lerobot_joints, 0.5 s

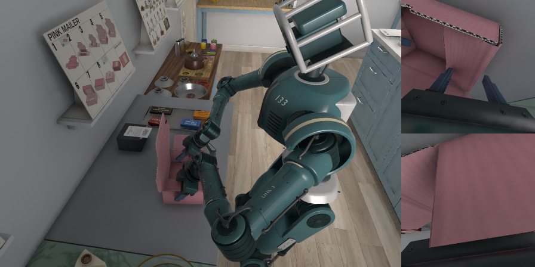R joints 50 38 -87 115 11 -78 85, 461 -116 30, 66 0 -75, 0 100 0, 2. L joints 68 43 -95 120 38 -66 92, 440 95 69, 47 -20 -86, -2 97 -23, 70. Torso joints 419. Base. Camera 338 769 869, 2 -78 -62, -100 -3 0
{"right_j1.pos": 49.9, "right_j2.pos": 37.8, "right_j3.pos": -86.8, "right_j4.pos": 114.9, "right_j5.pos": 10.7, "right_j6.pos": -77.7, "right_j7.pos": 84.9, "right_grip.pos": 2, "left_j1.pos": 67.6, "left_j2.pos": 42.5, "left_j3.pos": -94.6, "left_j4.pos": 119.9, "left_j5.pos": 37.7, "left_j6.pos": -66.5, "left_j7.pos": 92.1, "left_grip.pos": 64, "t1.pos": 418.7, "forward.pos": 0.0, "left.pos": 0.0, "turn_left.pos": 0.0}

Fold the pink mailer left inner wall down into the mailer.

{"right_j1.pos": 49.5, "right_j2.pos": 37.8, "right_j3.pos": -87.3, "right_j4.pos": 114.6, "right_j5.pos": 9.6, "right_j6.pos": -77.0, "right_j7.pos": 85.3, "right_grip.pos": 0, "left_j1.pos": 64.8, "left_j2.pos": 36.0, "left_j3.pos": -100.0, "left_j4.pos": 116.3, "left_j5.pos": 25.3, "left_j6.pos": -77.6, "left_j7.pos": 94.2, "left_grip.pos": 63, "t1.pos": 418.3, "forward.pos": -0.2, "left.pos": 0.0, "turn_left.pos": 0.0}
